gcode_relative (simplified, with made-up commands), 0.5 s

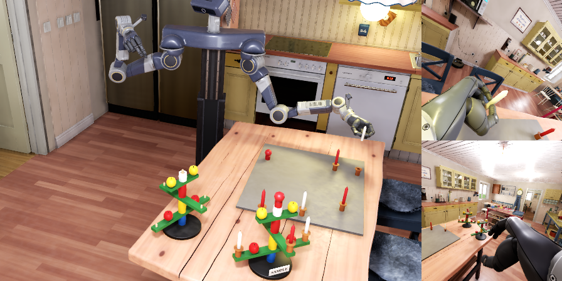R 339 -301 473, 35 57 -74, 91 0 42, 46, tips 15 16 125, 23 77 126, 6 78 126, -10 40 66, -21 39 59. L 444 732 175, 92 -14 -35, -14 -99 3, 1, tips 17 -34 106, 19 -57 107, 6 -44 67, -10 -41 60, -22 -40 55. Base. Camera 2279 104 1063, -89 -4 -46, -6 100 4

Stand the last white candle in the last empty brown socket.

T1 G91 G1 X-0.1 Y-0.4 Z0.0 A0.0 B0.0 C0.0 S46.2
T2 G91 G1 X0.1 Y16.5 Z-65.5 A-1.2 B-8.4 C14.9 S0.0
